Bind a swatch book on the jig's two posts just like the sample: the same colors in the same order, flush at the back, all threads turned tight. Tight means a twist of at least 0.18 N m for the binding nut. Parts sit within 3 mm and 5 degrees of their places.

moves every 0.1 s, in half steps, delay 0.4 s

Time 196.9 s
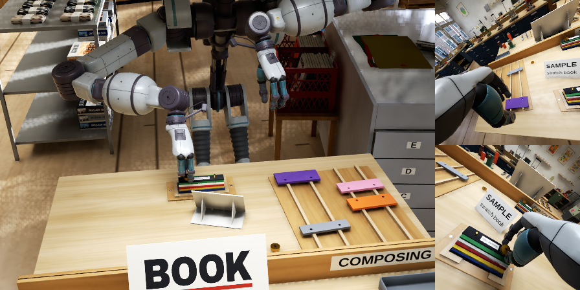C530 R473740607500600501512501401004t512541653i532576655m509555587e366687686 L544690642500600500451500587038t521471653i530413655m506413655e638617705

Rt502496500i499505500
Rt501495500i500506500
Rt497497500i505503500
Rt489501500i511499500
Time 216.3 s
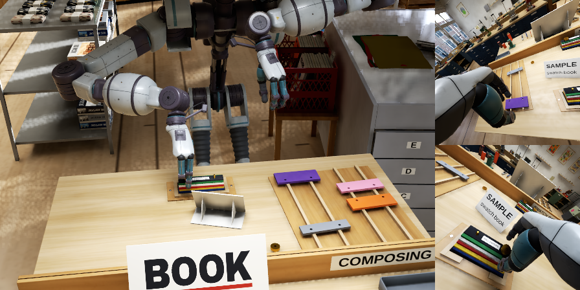C530 R473740607500600501512501401054t521512656i526607658m507565629e367688686 L544690642500600500451500587038t521471653i530413655m506413655e638617705

Rm500506500
R500496500498496500500t500503501i500501499m500494499
R500486502498486500500t500506501i500497499m500489499
R500482502498472498500t500509501i501495499m500489500
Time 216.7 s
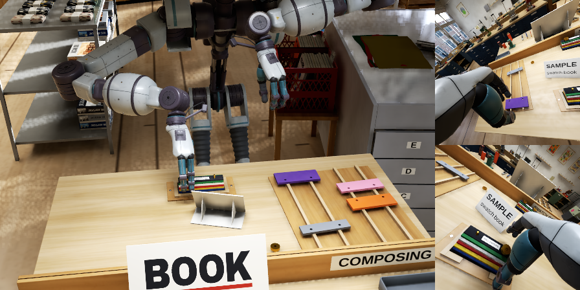C530 R473740607500600501512501401117t521487652i533625655m509624655e367688686 L544690642500600500451500587038t521471653i530413655m506413655e638617705

R498486502498460498500t500510501i501494499m500490501
R498496502496450499500t500511500i500493499m500490500
R498502502496446499500t500511500i500491500m500489500
R498508500496450499500t500511500i500490500m500489500
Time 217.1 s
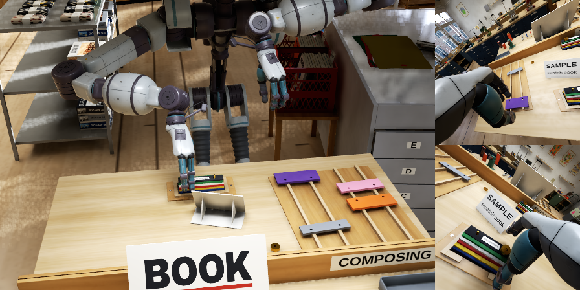C530 R474739607500600500516500401114t521489653i533622656m509623654e366687687 L544690642500600500451500587038t521471653i530413655m506413655e638617705

R500508500498462498500t500510500i500489500m500489500
R500506502500476498500t500511500i500489500m500489500
R500502500500488498500t500510500i500489500m500489500
Rt500510500i500489500m500489500
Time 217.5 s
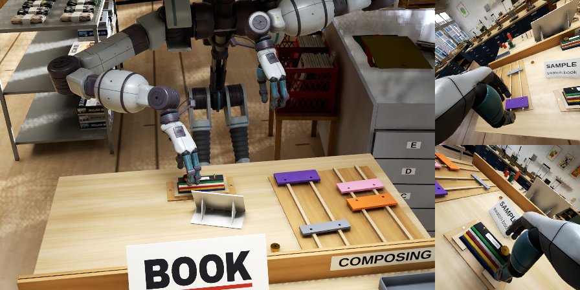C530 R474738608501600497546497411089t521503653i534613655m509610654e361684691 L544690643499600500451500587038t521471653i530413655m506413655e638617705

Rt500509500i500489500m500494500
Rt500509500i500495500m500495500
Rt500508500i500495500m500496500
Rt500501500
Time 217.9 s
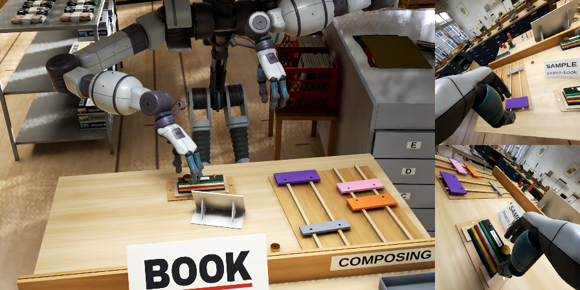C530 R474739608502600496563496422062t521515653i534599655m509597655e360683693 L544690642500600500451500587038t521471653i530413655m506413655e638617705

Rt500499500i500498500m500499500
Rt500502500i500499500m500499500
Rt500504499i500498499m500498499
R498504502t500502500i500498500m500499500
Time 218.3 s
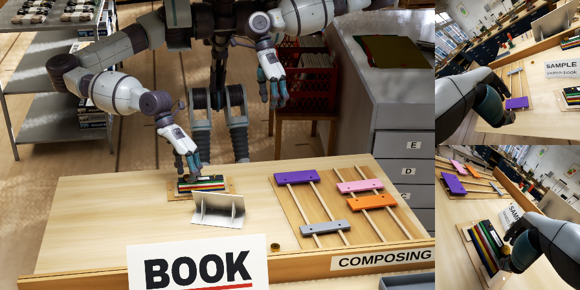C530 R474739608502600496563496422043t521526653i534590655m509589655e360683693 L544690642500600500451500587038t521471653i530413655m506413655e638617705

R499508504t500503500i500495500m500496500
R499508504t500504500m500496500
R500504502t500505500i500495500m500495500
Rt500505500i500495500m500495500
Rt500504500i500495500m500495500
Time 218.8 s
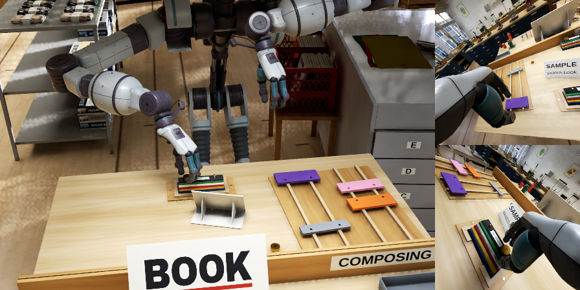C530 R474739608502600496563496422037t521529653i534586654m509586654e360683693 L544690642500600500451500587038t521471653i530413655m506413655e638617705

Rt500504500i500494500m500501500
Rt500504500i500499500
Rt500504500
Rt500504500
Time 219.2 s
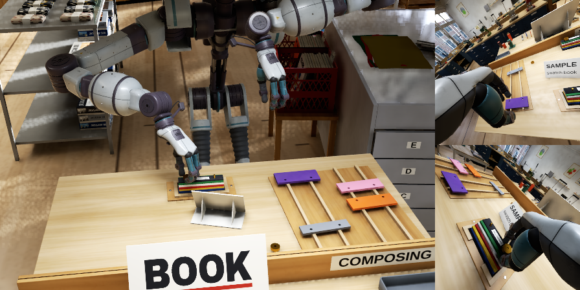C530 R473740608502600496563496422028t521533653i534581655m509581655e359683694 L544690642500600500451500587038t521471653i530413655m506413655e638617705

Rt500505500
R500502500500506500500t500505499i499495499m500497499
R500502500500520500500t501513496i499490497m500492497
R502502500500532500500t502522492i498485496m499488496
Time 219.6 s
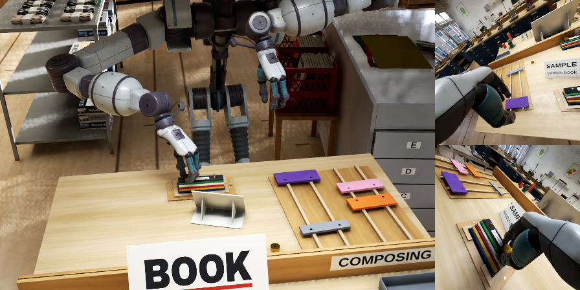C530 R473740608503600496563495422023t522538653i534579655m509582655e359683694 L544690642500600500451500587038t521471653i530413655m506413655e638617705

R500500500500538500500t503523491i498485495
R500500502500538500500t504524492m499488496
R500500502500536500500
R500500500500536502500i497487496
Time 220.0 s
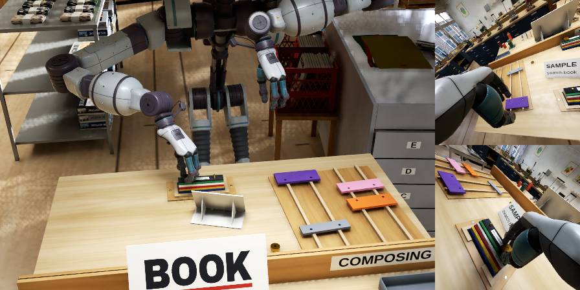C530 R473740608503600496558495419019t521540653i534579655m509581654e359684694 L544690643500600500451500587038t521471653i530413655m506413655e638617705

R500500500500538502500t506520493i497488496m500489496
R500500500500538500500t507521493
R500500500500538500500t508522492i497487496m500488495
R500500502500538500500
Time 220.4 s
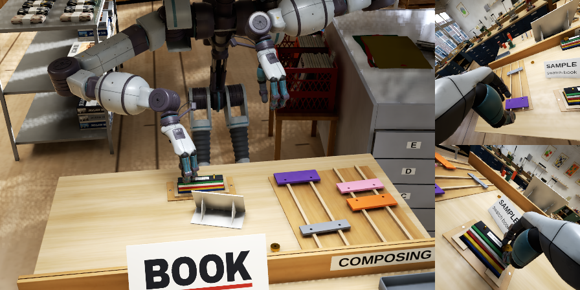C530 R474740608502600496535495407015t519542652i535576654m508580654e362686692 L544690642500600500451500587038t521471653i530413655m506413655e638617705

R500500502500538500500
R500500502500532502500
R498500500502524502500
R498500500500494500500
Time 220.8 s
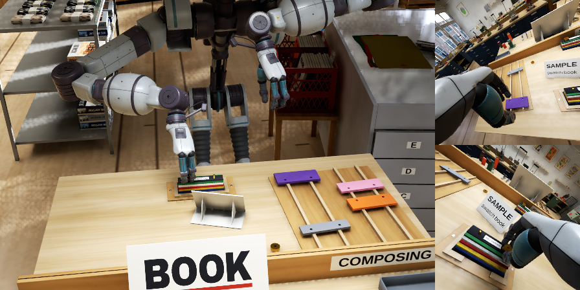C530 R474740608501600496510495401015t519543652i535576654m509580654e366690688 L544690642500600500451500587038t521471653i530413655m506413655e638617705

hold
hold
hold
hold
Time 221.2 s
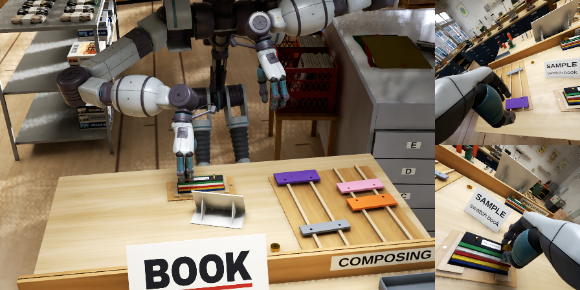C530 R474740608500600496488496401015t519543652i535576655m509580654e371693684 L544690642500600500451500587038t521471653i530413655m506413655e638617705

R500500500500502500500
R500500500500508500500t507522492i497486495
R500500502500514500500
R500500502500518500500
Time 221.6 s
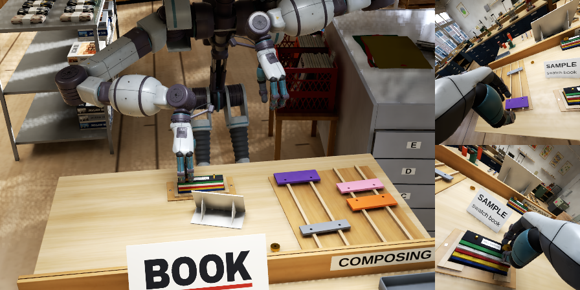C530 R474740609501600495494495400015t520542652i535576655m509580654e369692686 L544690643500600500451500587038t521471653i530413655m506413655e638617705

R500500500500518500500
R500500500500518500500
R498500502500518500500t509522492
R498500502500514500500
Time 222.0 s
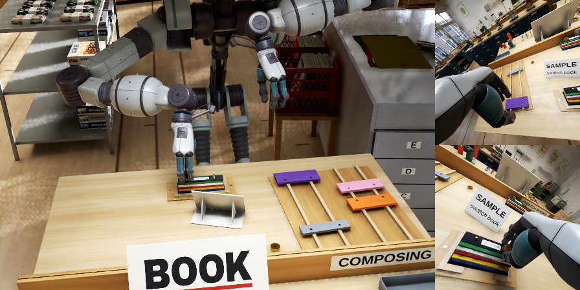C530 R474740609501600495489495401015t520543652i535576655m509580654e370693685 L544690642500600500451500587038t521471653i530413655m506413655e638617705

R500500500500510500500
R500500500500508500500
R498500502500506500500
R500500500500506500500
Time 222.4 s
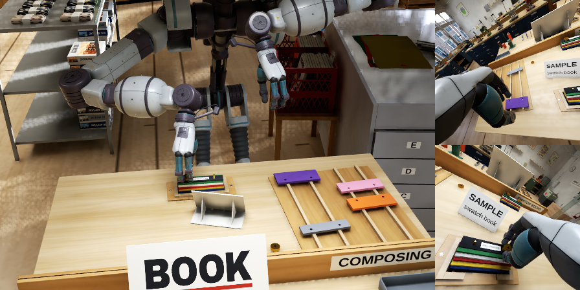C530 R474740608500600495478495403015t520543652i535576655m509580654e373694682 L544690642500600500451500587038t521471653i530413655m506413655e638617705

R500500500500508500500
R498500500500500500500
Rt510523492m499487495
hold
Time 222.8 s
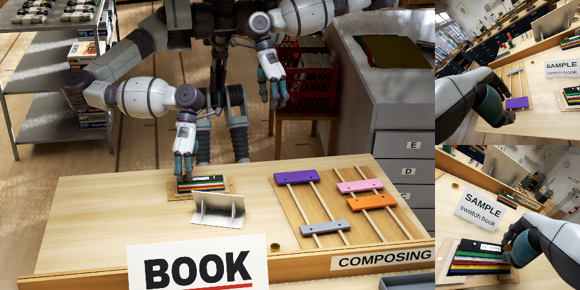C530 R474740608500600495473495404015t520543652i535575654m509580654e374695681 L544690642500600500451500587038t521471653i530413655m506413655e638617705

hold
hold
Rt508518494i497489496m500490496
Rt503507498i499496499m500496499
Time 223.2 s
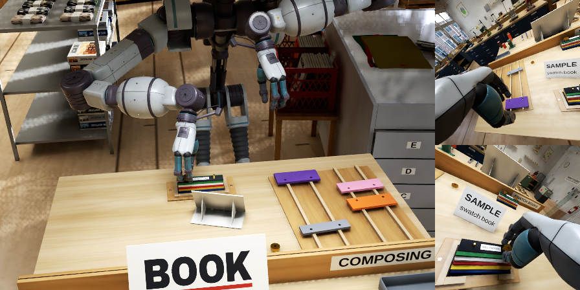C530 R474740608500600495473495404015t520543652i535575654m509580654e374695681 L544690642499600500451500587038t521471653i530413655m506413655e638617705

Rt500499500i500501500m500501500
hold
Ri500501500m500501500
R500500500t501500500
Rt501498500i499502500m500502500
Rt501492500i500508499m500507499
Rt501487500i498511499m500510499
Rt501491500i498510499m500506500
Rt501495501i499503501m501501501
Rm501497501
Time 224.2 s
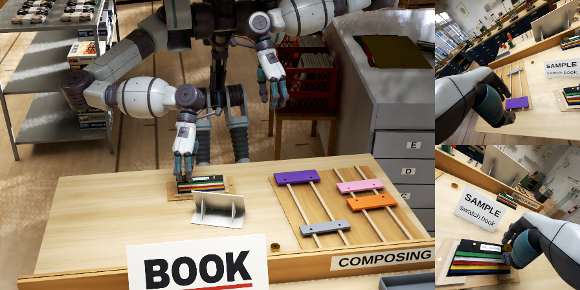C530 R474740608500600495472495404021t520539653i535579655m508583654e374695681 L544690642500600500451500587038t521471653i530413655m506413655e638617705

hold
Rm500497500
hold
hold
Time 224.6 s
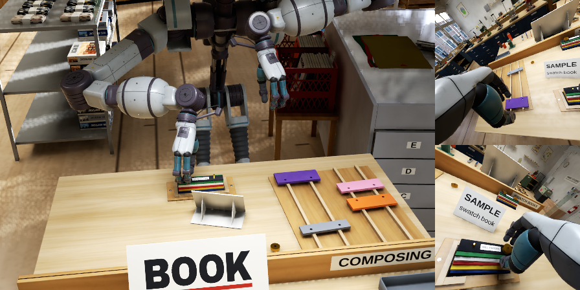C530 R474740608500600495472495404040t521529653i534589654m509590654e374695681 L544690642500600500451500587038t521471653i530413655m506413655e638617705

Lt500501500i499498500
Lt500509501i498489502m500508496
Lt500523502i496478502m501523476
Lt500533500i493466499m502532454
Lt501532497i494470496m502521452
Lt501521497i496481496m501510468
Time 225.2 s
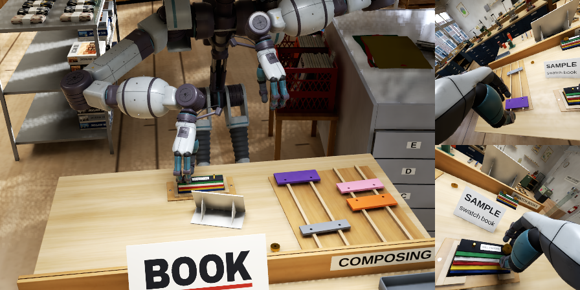C530 R474740608500600495472495404038t521529654i534587655m509587654e374695681 L544690642500600500451500587039t521472653i530412655m506413655e638617705

Lt500511498i498492498m501501484
Lt500504499m500501491
hold
hold
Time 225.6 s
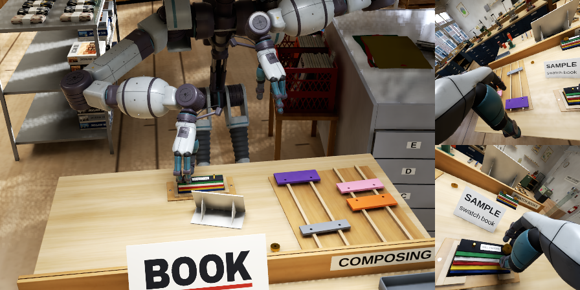C530 R474740608500600495472495404038t521529654i534587655m509587654e375695681 L544690642500600500451500587076t521507653i523375654m508445605e638617705

R500492500t500498500i500502500m500503500 L500506488t500495501i500503501
R498482500 L499514474t500492502i500506502
R496466499 L500526447500502500500t500489502i500509502
R489452498 L500536425t500488501i500510501e485524472
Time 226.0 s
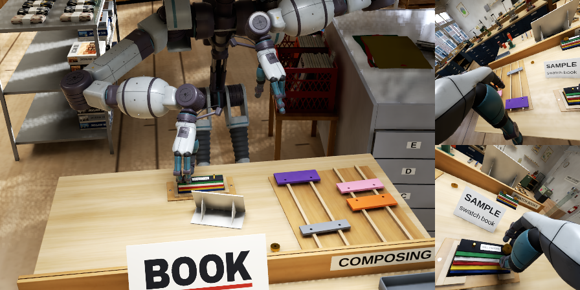C530 R474740608500600495472495404038t521529654i534587655m509587654e375695681 L544690642500600500451500587085t522514652i522370653m508446593e638617705

R470434493 L501546408500504500500i500510500e480528467
R448422491502500500500 L499550398498506500500i500510499e475530464
R427420489504500499500 L499554396498508500500t500498498i500510500e477538464
R420414486 L499550394498508500500t500495499i500510500e473538462
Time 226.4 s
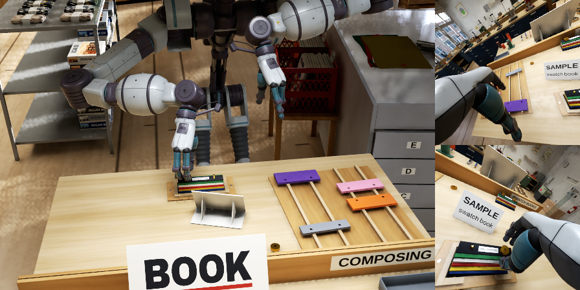C530 R474735609500600495472495404042t521527654i534589655m509589655e374694681 L544693635500600500451500587073t522505654i522379655m508446593e636619703

R418418485504500501500 L501552394498508500500t500492499i500511500e471538463
R418418485 L501552394498510500500t500490500i500511500e469540463
R418418485504500499500 L501552394496510501500t500489500i500511500e467540463
R418420485504500499500 L501554394496508501500t500489500i500510500e462542462
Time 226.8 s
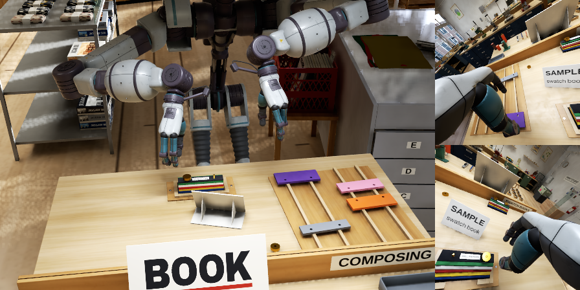C530 R463720607500600496472496404042t521527654i534589655m509589655e368686684 L544704615500600501455499589058t522497653i522392655m508446593e631625695

R422426486 L501552394496508501500t500490500i500505500e458544461
R431432488502500500500 L500550392498508500500t500490500i500504500e454544462
R450452491 L501554394498508500500t500499500i500504500e450550460
R468468494 L501554394496508501500i500501500e446550461
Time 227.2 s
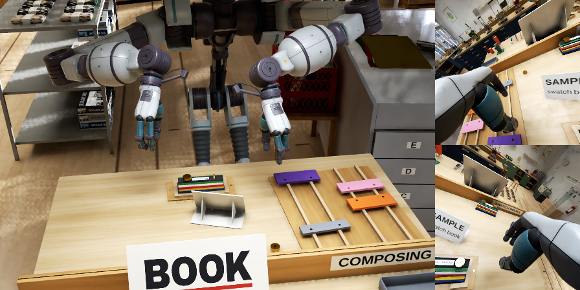C530 R446703604501600498472499404042t521527654i534589655m509589655e360676691 L544714594500600501461499592039t522485653i522405655m508446593e625633687

R485486497500500502500 L500552392496508501500t499500500i500501500e440550462
L500552392496508501500t500499500i500501500e434554463
L501552394496508501500t500494499i500507499m500500499e426558463
L499552396496508501500t500499500i500501500m500500501e418560464
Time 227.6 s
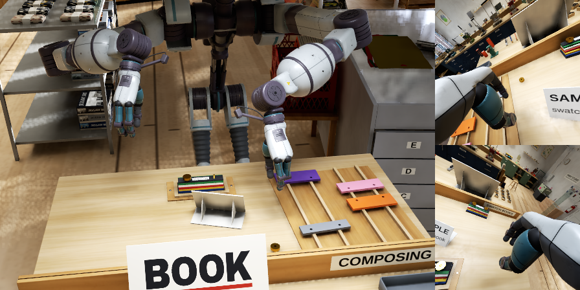C530 R434691601501600500472500404042t521527654i534589655m509589655e355670697 L544725573500600501466499594028t522477653i522411655m508446593e615642679

L498548401t500499500m500500501e409562468
L498544411496504499500t500499500i500497500e405562471
L500530433t500498500
L501520459
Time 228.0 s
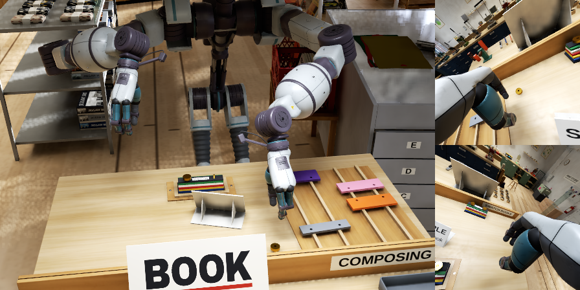C530 R432690601500600500472500404042t521527654i534589655m509589655e354670697 L544735551500600501471499596025t521475653i522414654m508446592e601653672

L502506479
L503500493498500500500
L500502500
hold
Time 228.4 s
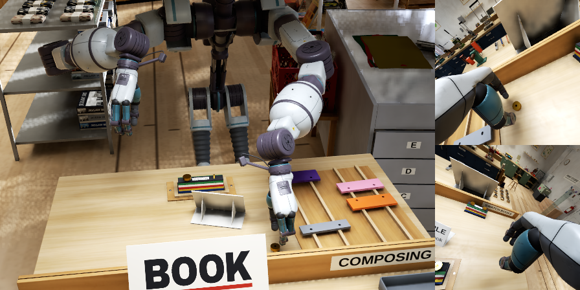C530 R432690601500600500472500404042t521527654i534589655m509589655e354670697 L544744536500600501474499596025t521474653i523411654m508446593e583665666

hold
hold
hold
hold
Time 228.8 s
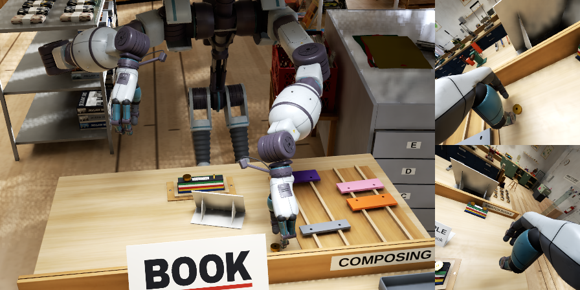C530 R433690601500600500472500404042t521527654i534589655m509589655e354670697 L544744534499600500474500596024t522473653i523411654m508446593e579667665

L496508503500498500500t500498500i500502500
L491516504500496500500t500497500m500500499
L487526505500494500500t500500501i499500500
L488526502500494498500t500499500i500501500
L492526501t500494499i500506499m500500498
